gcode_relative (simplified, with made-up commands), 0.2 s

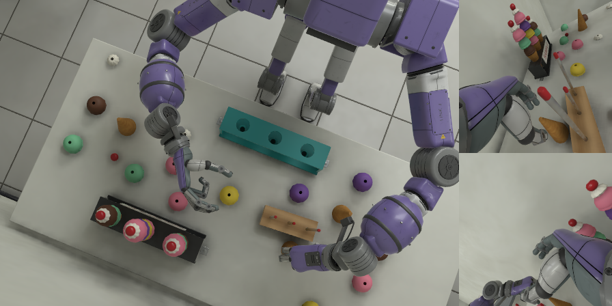R 580 -100 1070, 0 100 0, 100 0 0, 70, tips 15 5 125, 24 89 125, 6 89 125, -10 40 67. L 643 152 893, 0 0 -100, -50 86 0, 48, tips 15 -15 124, 23 -79 125, 7 -78 125, -10 -40 66. Base. Camera 637 -48 2256, -12 -5 -99, -37 93 0

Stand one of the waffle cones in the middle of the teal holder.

T1 G91 G1 X0.0 Y0.0 Z0.0 A0.0 B0.0 C0.0 S69.6
T2 G91 G1 X1.1 Y-1.2 Z-6.7 A0.0 B0.0 C0.0 S47.9
